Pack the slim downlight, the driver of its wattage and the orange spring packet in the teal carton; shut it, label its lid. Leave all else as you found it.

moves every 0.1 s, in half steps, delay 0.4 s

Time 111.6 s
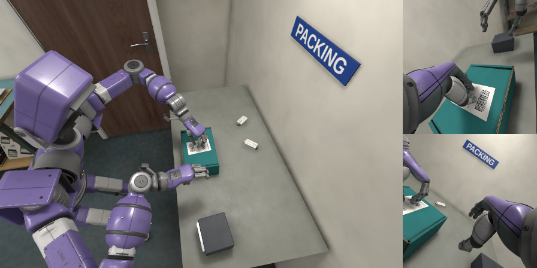C552 R488662330547586517581450529070t515504624i521589625m504590625r487590622e433636239 L484679382503598483418512555013t515467625i521440626m504439626r487439622e411624456

hold
hold
Lt501500500
hold
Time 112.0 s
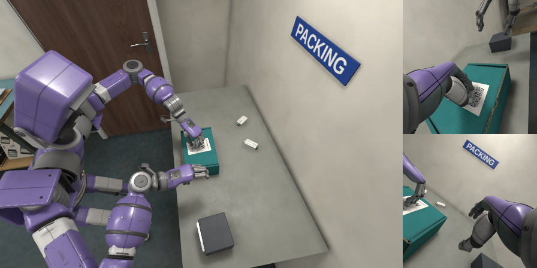C552 R488663330547586517581450529070t515504624i521589625m504590625r487590622e434636240 L483681382503598483418512555012t515467624i521440626m504439626r487439622e410625456

hold
L502486500
L500462502t501503500i500497500m500498500r500498500e494476503
R500500500 L492440524502494498500t500509500i500492500m500492500r500492500
L479436550504486497500t500514500i500487500m500487500r500491499
L469450574505478495500t500517500i500484500m500483500r500487500
L465466588505474493500t500517500i500483500m500483500r500484500
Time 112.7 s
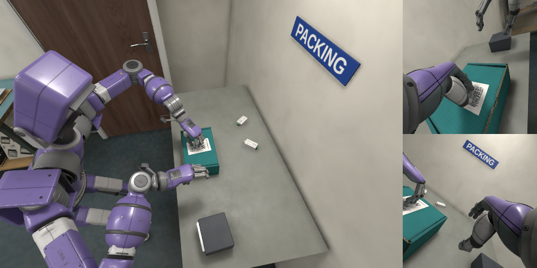C552 R488663330547587517581450529070t515504624i521589625m504590625r487590622e434636240 L483679382503599483418512555012t515466624i521440626m504439626r487439622e410623457

L463476597507472493500
L463476597507474493500r500491500
L462478593507474493500
L465482586507474495500
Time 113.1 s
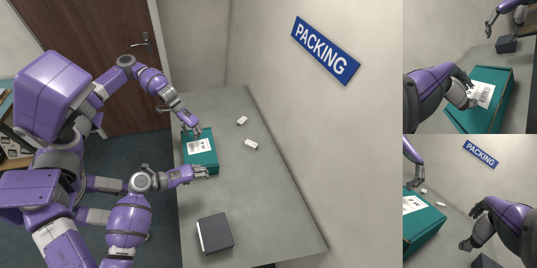C552 R488663330547586517581450529070t515504624i521589625m504590625r487590622e433636240 L479668393507599486412513546043t515482624i521424626m504424626r487427622e397619463

L472484569506480497500
L481488548504486497500
L492496524
hold
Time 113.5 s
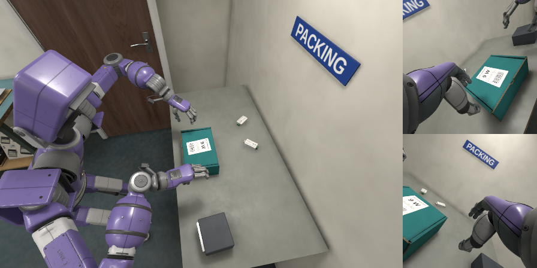C552 R488663330547586517581450529070t515504624i521589625m504590625r487590622e433636240 L471663413515599492406516529060t515491624i521416626m504416626r487415622e379621469

L500500500
hold
hold
hold
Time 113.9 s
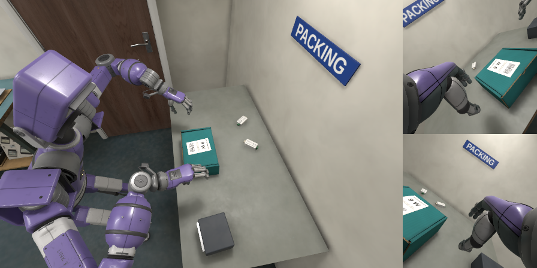C552 R488663330547586517581450529070t515504624i521589625m504590625r487590622e433636240 L468661421517598496404517521060t515491624i521416626m504416626r487415622e374622470

hold
hold
hold
hold
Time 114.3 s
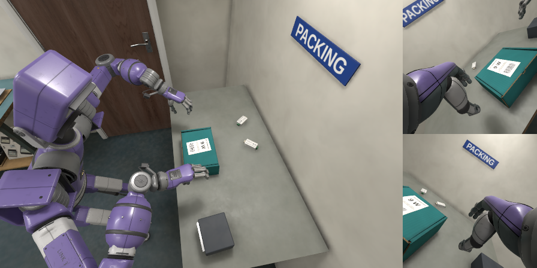C552 R488663330547586517581450529070t515504624i521589625m504590625r487590622e434636240 L468661421517598496404517521060t515491624i521416626m504416626r487415622e374622470

hold
hold
hold
hold
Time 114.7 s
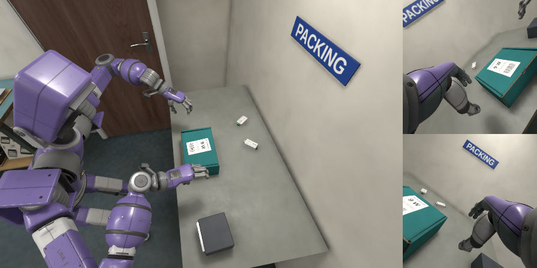C552 R488663330547586517581450529070t515504624i521589625m504590625r487590622e434636240 L468661421517598496404517522060t515491624i521416626m504416626r487415622e374622470

done
